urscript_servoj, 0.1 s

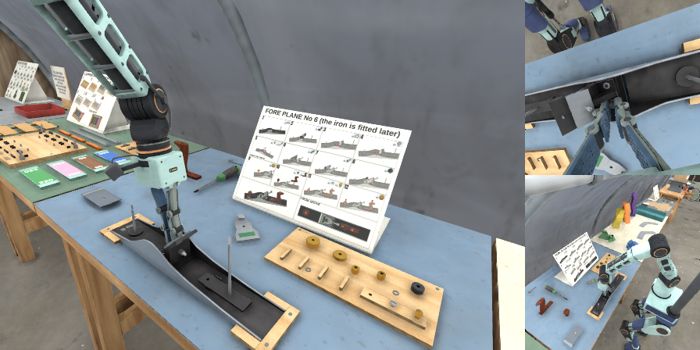R joints -52 32 -24 114 5 43 28, 402 189 48, -1 -19 -98, 0 98 -19, 9. Torso joints 310. Base. Camera 100 -257 423, 74 53 -41, 60 -80 4
servoj([-0.9109, 0.5502, -0.4122, 1.9810, 0.0789, 0.7542, 0.4819])
rq_move(238)
set_torso([0.310])
set_base([0.000, 0.000, 0.0000])

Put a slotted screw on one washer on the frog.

servoj([-0.9089, 0.5550, -0.4100, 1.9850, 0.0805, 0.7454, 0.4804])
rq_move(255)
set_base([0.000, 0.000, -0.0002])
